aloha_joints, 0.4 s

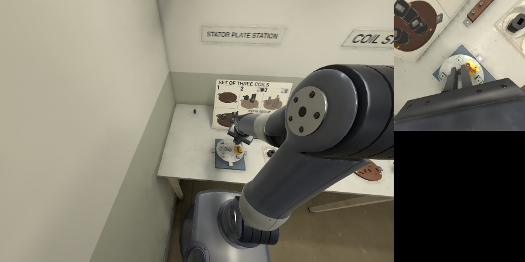R joints -2 17 119 -17 26 44, 417 -17 952, 32 -12 -94, -46 -89 -4, 11. Torso joints 513. Base. Head 6 53. Camera 14 161 1531, 60 6 -79, 10 -100 0
[-0.034, 0.290, 2.086, -0.302, 0.462, 0.769, 0.10, 0.513, 0.000, 0.000, 0.000, 0.098, 0.918]

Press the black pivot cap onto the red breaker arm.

[-0.006, 0.346, 2.136, -0.490, 0.372, 0.946, 0.00, 0.513, 0.000, 0.000, 0.000, 0.097, 0.918]
